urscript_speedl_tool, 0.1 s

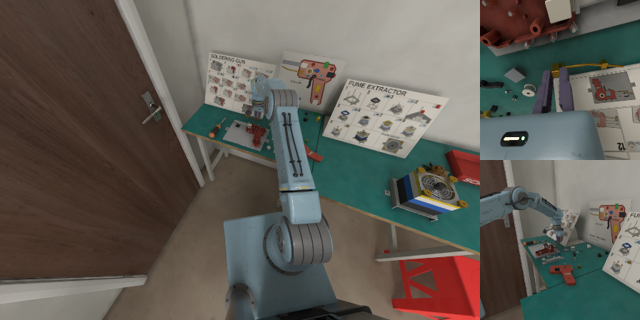R 99 637 765, 0 100 0, -91 0 41, 11. Head -9 55. Camera 688, 0 82 57, 100 0 0

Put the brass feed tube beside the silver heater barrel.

speedl(in_tool([0.173, 0.049, -0.124, 0.00, 0.00, 0.00]), a=5)
rq_move(255)
set_head([0.00, 0.00])
